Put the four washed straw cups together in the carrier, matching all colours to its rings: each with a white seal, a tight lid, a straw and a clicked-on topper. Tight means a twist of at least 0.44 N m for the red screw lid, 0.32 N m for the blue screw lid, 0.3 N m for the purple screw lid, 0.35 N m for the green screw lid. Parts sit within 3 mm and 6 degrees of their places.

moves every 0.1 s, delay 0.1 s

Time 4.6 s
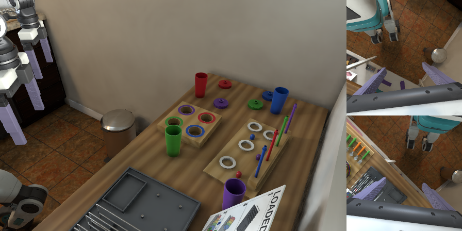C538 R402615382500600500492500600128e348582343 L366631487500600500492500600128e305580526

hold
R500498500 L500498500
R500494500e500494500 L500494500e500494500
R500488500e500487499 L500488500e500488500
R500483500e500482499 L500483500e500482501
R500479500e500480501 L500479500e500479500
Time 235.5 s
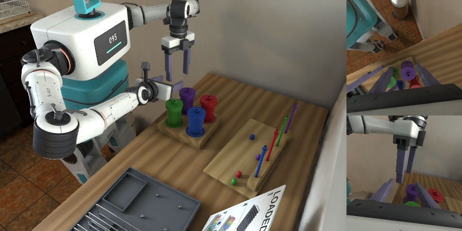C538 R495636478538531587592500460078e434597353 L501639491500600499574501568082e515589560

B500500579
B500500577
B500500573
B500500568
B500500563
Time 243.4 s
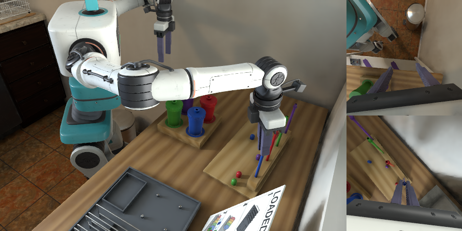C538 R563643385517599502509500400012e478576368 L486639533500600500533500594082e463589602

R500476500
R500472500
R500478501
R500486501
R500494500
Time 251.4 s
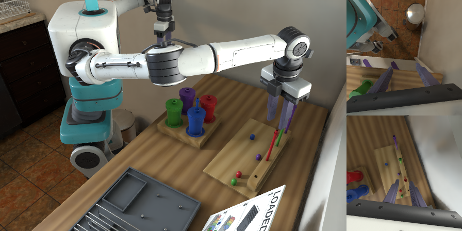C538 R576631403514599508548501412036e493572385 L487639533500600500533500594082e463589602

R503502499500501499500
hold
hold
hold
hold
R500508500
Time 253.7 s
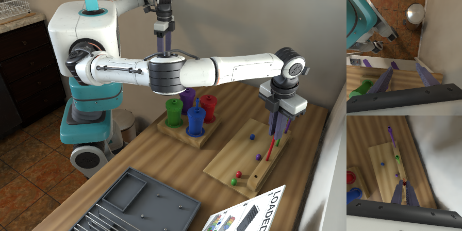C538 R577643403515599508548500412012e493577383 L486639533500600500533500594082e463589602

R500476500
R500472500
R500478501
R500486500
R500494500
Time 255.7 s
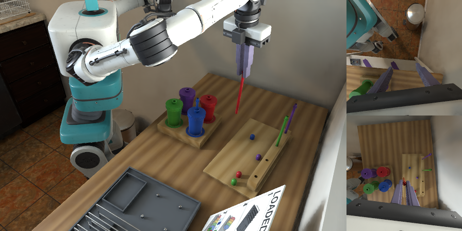C538 R551607438514598511568499426012e485558385 L486639533500600500533500594082e463589602

R470500541501493501500
R471500539500493500500
R474500535500493500500
R481500526501495501500
R488500517501497501500
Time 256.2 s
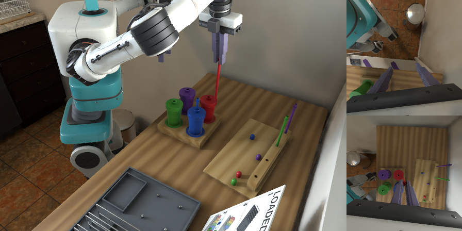C538 R535607460512598513577499436012e486554390 L486639533500600500533500594082e463589602

R493500509
R496500505
hold
hold
hold
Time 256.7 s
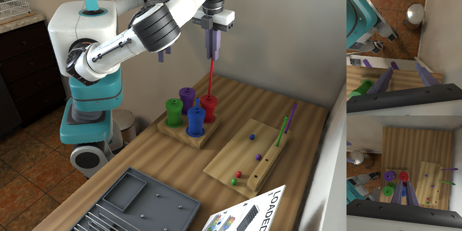C538 R531607465511598514578500438012e487554392 L486639533500600500533500594082e463589602

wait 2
R501502501
R501504501
R501507501
R500508500
R500511500e500501498
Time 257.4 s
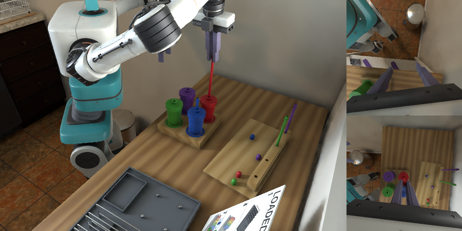C538 R532609465511598514578500438012e487554392 L486639533500600500533500594082e463589602

R500515500e500502498
R500526500e503508496
R500537500e505512495
R500543500
R500544500
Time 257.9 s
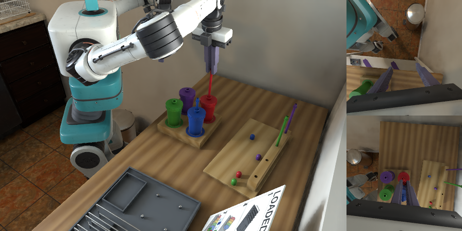C538 R532623465511599513578500438012e489557390 L486639533500600500533500594082e463589602

R500542500
R500537500
R500525500
R500512500
R500504500
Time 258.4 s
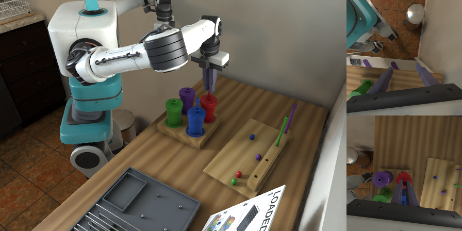C538 R532642465511598514578500438012e492565389 L487639533500600500533500594082e463589602

R500501500
hold
hold
R500500500500500500524
hold
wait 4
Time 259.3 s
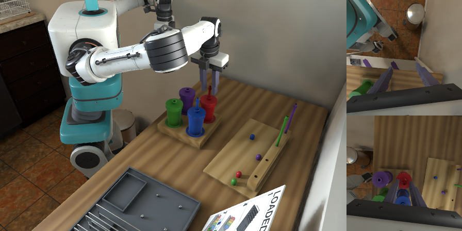C538 R532642465511598514578500438036e492566389 L486639533500600500533500594082e463589602

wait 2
R500493500
R501483500
R503470497500502500500e493487500
R508463494500504499500
R522469484501506499500
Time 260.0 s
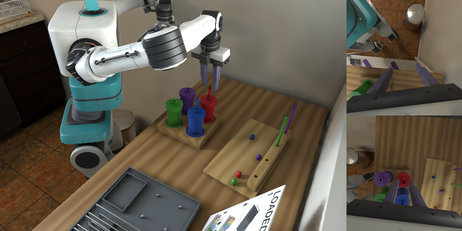C538 R532635465511598514578500437036e491563389 L487639533500600500533500594082e463589602

R535483474501508499500
R541493469501508500500
R542497469500508499500
R542499469500508498500
R542501469501508498500
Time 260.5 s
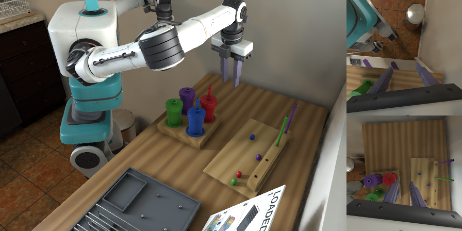C538 R550625452514598514568500427036e490563387 L487639533500600500533500594082e463589602

R542503468501508499500e507505506
R542504468500508499500
R542505469500507498500
R541507470500507498500
R540509471500508498500
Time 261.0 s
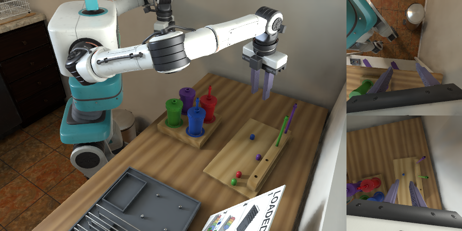C538 R573627434517598513557501418036e495567391 L486639533500600500533500594082e463589602

R538509473500507498500
R529508480500505498500
R519506487500504498500
R512503492
R507501496
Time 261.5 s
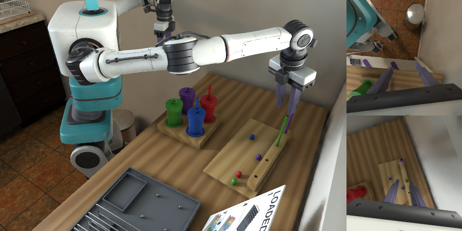C538 R590631422520597512548501412036e502575402 L487639533500600500533500594082e463589602

R504501498
hold
hold
hold
hold
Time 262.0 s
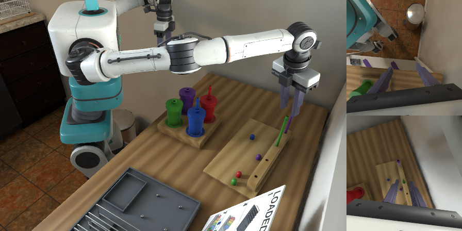C538 R592632421521597512547500412036e503576405 L486639533500600500533500594082e463589602

R500508500500501500500
R500516501
R500523500
R500524500
R500518500
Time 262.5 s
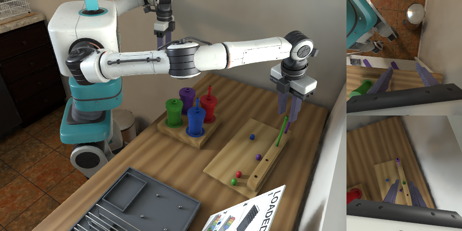C538 R592639421521597511547500412036e503578403 L486639533500600500533500594082e463589602

R500510501
R500504500
hold
R500500500
R500500501500500500464
hold
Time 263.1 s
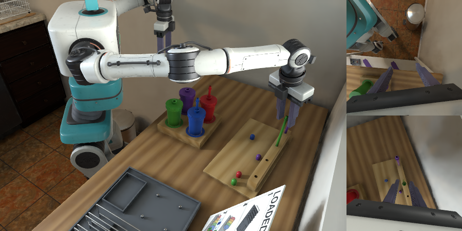C538 R592643421521597511547500411036e503580401 L486639533500600500533500594082e463589602

hold
hold
hold
hold
R500499500
R500492500
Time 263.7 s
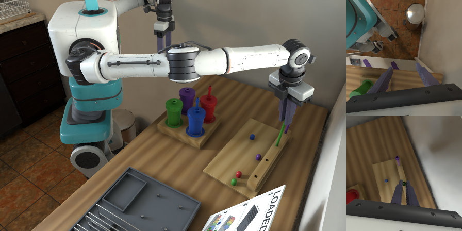C538 R592643421521597511546500411012e503580401 L486639533500600500533500594082e463589602

R500483500
R500476500
R500473500
R500478500
R500486500
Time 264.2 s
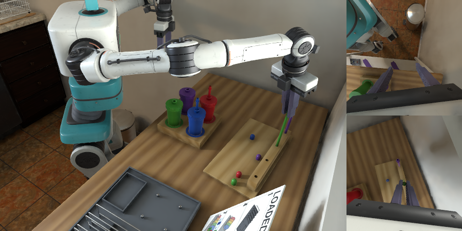C538 R592633421521597512547500411012e503577404 L486639533500600500533500594082e463589602

R500494500
hold
hold
hold
R495494501500498500500
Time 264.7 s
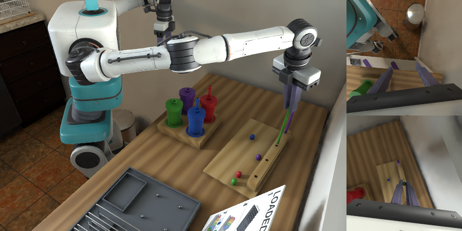C538 R592630421521597511547500411012e503575406 L486639533500600500533500594082e463589602

R490486504500495500500
R481475507500491500500
R474467511500487500500
R470461512500485500500
R468460513500485501500e484478488
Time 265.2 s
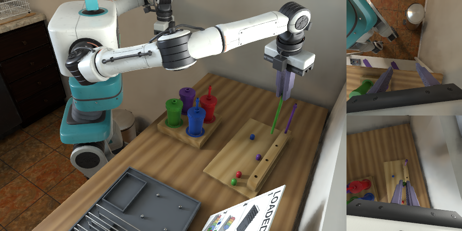C538 R583618424520597514560499420012e498569398 L486639533500600500533500594082e463589602

R468460514500485501500
R467460514500484501500
R465462514501484501500
R463465514501484501500
R460470516500483501500
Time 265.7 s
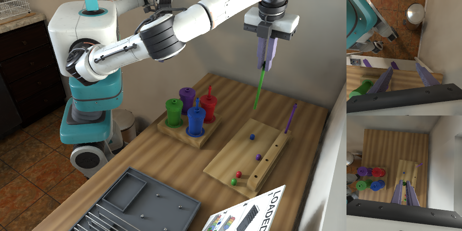C538 R564596432515597519580499440012e490559392 L486639533500600500533500594082e463589602

R457476518500483501500
R453485519500483501500
R451494519500483501500e485497483
R451503519500484501500e486500483
R452510519501484501500e489504483
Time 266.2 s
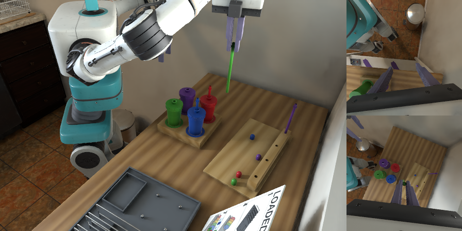C538 R540587442509597522595498469012e482555384 L486639533500600500533500594082e463589602

R453515519501484502500
R453519519500484502500
R454522518500484501500
R456524517501485501500
R458525517501485501500
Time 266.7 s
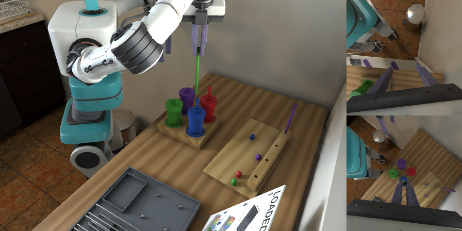C538 R514597451502597524600498498012e477558376 L486639533500600500533500594082e463589602

R462524515501486501500e497504495
R471517512501490502500e498502498
R482511508500494501500
R490507504500496501500
R495503502
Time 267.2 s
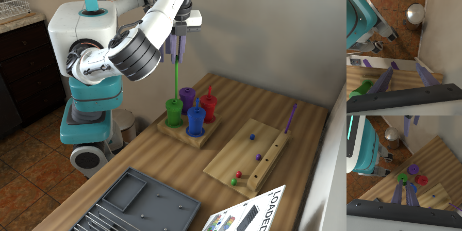C538 R499606457497597523598499517012e476561373 L486639533500600500533500594082e463589602

R498501501
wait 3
R500500500
hold
hold
R500502501
R499504501
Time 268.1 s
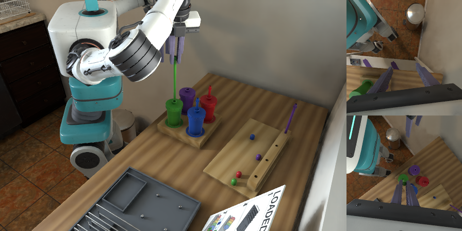C538 R498607458496597524598500518012e477561373 L486639533500600500533500594082e463589602

R499506500
R500508500
R500511500
R500515500
R500526500
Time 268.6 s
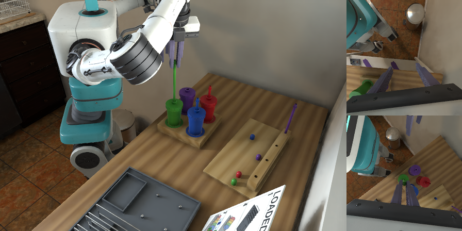C538 R497612458496597524598500518012e477562373 L486639533500600500533500594082e463589602

R500537500
R500543500e502513494
R500544500
R500542500
R500537500
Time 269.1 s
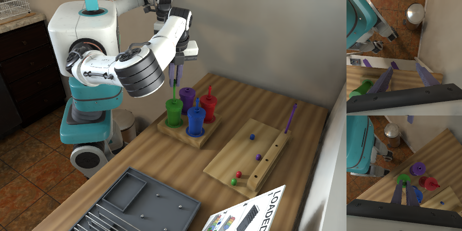C538 R497633458495597524598500518012e479569370 L486639533500600500533500594082e463589602

R500524500
R500512499
R500504500
R500501500
hold
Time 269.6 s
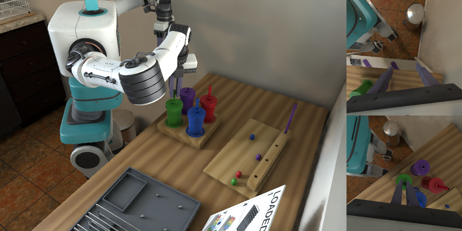C538 R497642458496597524598500518012e480574370 L486639533500600500533500594082e463589602

hold
R500501500500500500524
hold
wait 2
R500500500
hold
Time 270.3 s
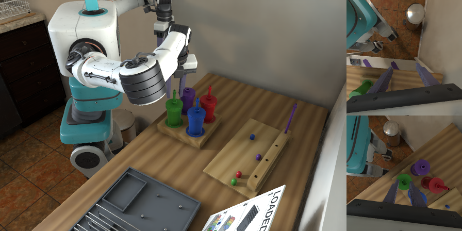C538 R497642458496597524598500518036e480574370 L486639533500600500533500594082e463589602

hold
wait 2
L500499500500496500500e498493501
L501498501500492500500e496487502
L501498501500488500500
L501498501500486500500
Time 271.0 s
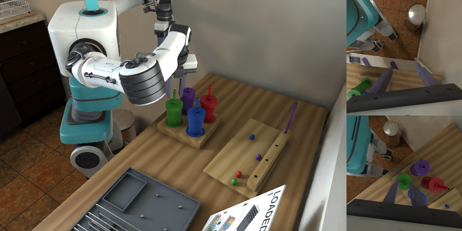C538 R497642458496597524598500518036e480574370 L487639533500600500528500596082e462586602

L501497502500484500500
L502496502500482500500
L502496501500481500500
L501496501500481500500
L501497502500482500500e497493501
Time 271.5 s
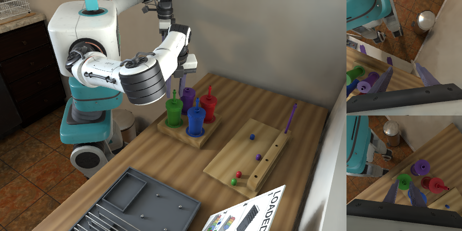C538 R497642458496597524598500518036e480574370 L487637534500600500496500600082e462585603

L501497502500482500500
L501496501500481500500
L501496501500481500500
L502497501500482500500
L502497502500482500500
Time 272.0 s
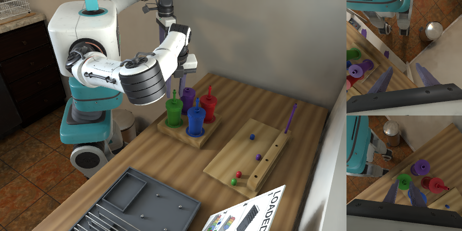C538 R497642458496597524598500518036e480574370 L488635534500600500461500592082e461582603

L501497502500482500500
L501496501500481500500
L501496501500481500500
L501497501500482500500
L501497502500482500500
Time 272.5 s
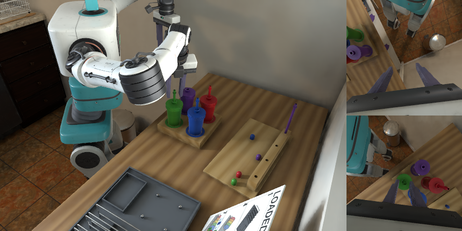C538 R497642458496597524598500518036e480574370 L489633535500600500432500573082e460580603

L501497502500482500500
L502497501500482500500e497493501
L502496501500481500500
L502496501500481500500
L501497502500482500500
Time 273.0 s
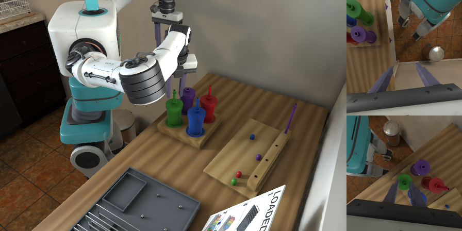C538 R497642458496597524598500518036e480574370 L490631536500600500410500545082e459577603

L501497502500482500500
L501496501500482500500
L501496501500482500500
L501497501500482500500
L502497502500483500500
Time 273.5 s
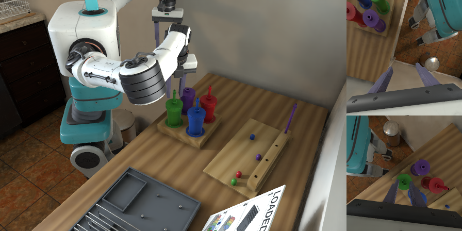C538 R497642458496597524598500518036e480574370 L490629537500600500401500511082e458576603

L502497501500485500500
L501497501500487500500
L500498501500490500500
hold
L500500500500499500500
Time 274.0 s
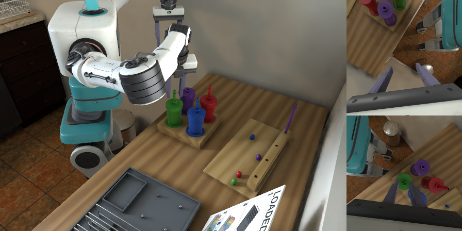C538 R497642458496597524598500518036e480574370 L491628537500600500401500484082e458574603

hold
hold
R500493500
R500484500
R502470501e497486504
R504459501499500500500
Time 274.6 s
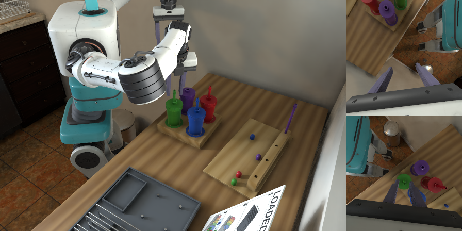C538 R497639458496597524598500518036e480573370 L491628537500600500401500483082e458574603

R505453502498501499500
R507451502497501499500
R507450502497501500500e501476515
R507451503497501500500e500475516
R507453503e499477517
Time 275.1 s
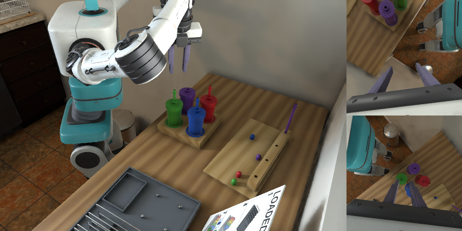C538 R501614459497598521599500517036e479562375 L491628537500600500401500483082e458574603

R507456502498501500500
R505467501498501500500
R503479501
R502491501
R501498500
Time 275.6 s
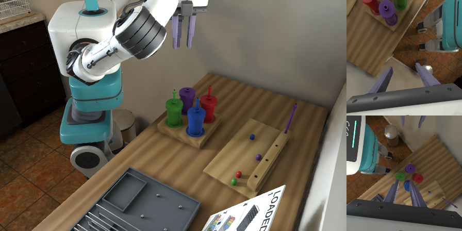C538 R503593460497598518599500515036e479552383 L491628538500600500401500483082e458574603

hold
hold
hold
B500500495
B500500487
B500500478
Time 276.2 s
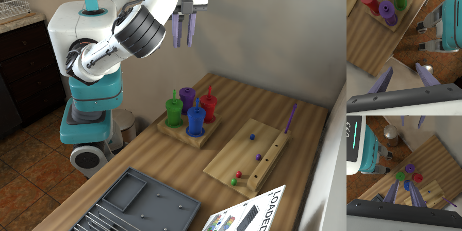C538 R503593459498598517599500514036e479552382 L491628537500600500401500484082e458574603

R500500499 B500500469
L500500499 B500500461
B500500453
B500500446
R500500499 B500500439
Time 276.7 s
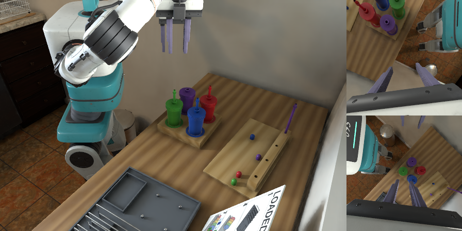C538 R499593446500598518600500500036e465552374 L498628524499600500400499499082e473574596

B500500433
L500500499 B500500428
B500500425
R499500500500501500500 B500500422
B500500420
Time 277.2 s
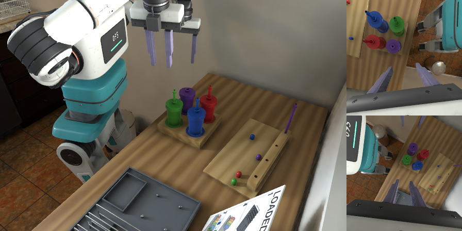C538 R486593423505598517596500474036e435552363 L506628499499600500403499525082e500574575

B500500419
B500500419
B500500420
B500500423
B500500426
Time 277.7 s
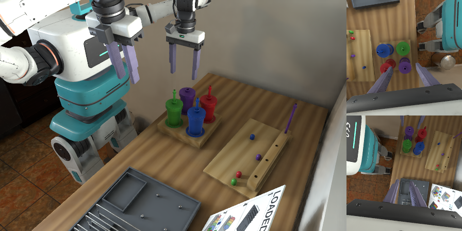C538 R464593402510598515583500445036e397552361 L506628468499600500415499553082e524574543

B500500430
B500500435
B500500441
B500500448
R501500500 L501500500 B500500456
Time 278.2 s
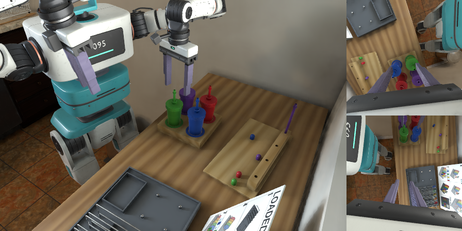C538 R442593391513598512567500426036e366552368 L499628445500600501431499573082e535574511

B500500464
L501500501 B500500472
B500500481
B500500490
R501500501
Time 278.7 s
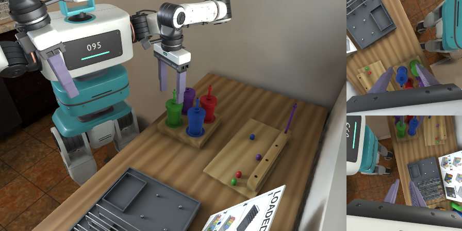C538 R432593388515598510559500419036e352552374 L495628435500600501440499580082e538574495

R501500501500499500500
hold
hold
hold
L508500500500498500460
L518501501499494500460
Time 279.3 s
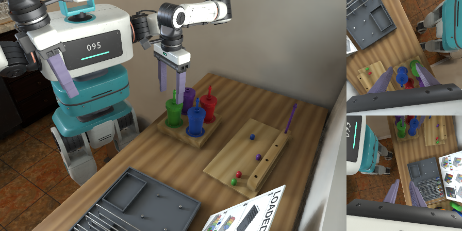C538 R432593388515598510559500419036e352552374 L494628435500600500440500580082e538574495

L532502502498490501460
L544501502497486501500
L551501502497484501465
L553502502497484500500
L553502502496483500500
